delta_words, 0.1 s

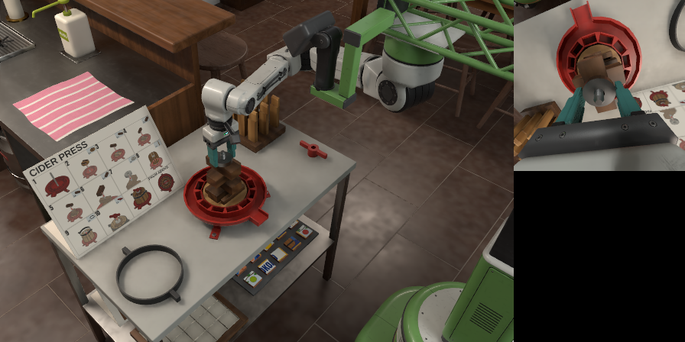R -103 964 1074, 0 100 0, -76 0 -65, 56. Base. Camera 1172, 0 69 72, 100 0 0

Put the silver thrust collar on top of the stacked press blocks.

R right 0 tipaway 0 open 15 B500500500
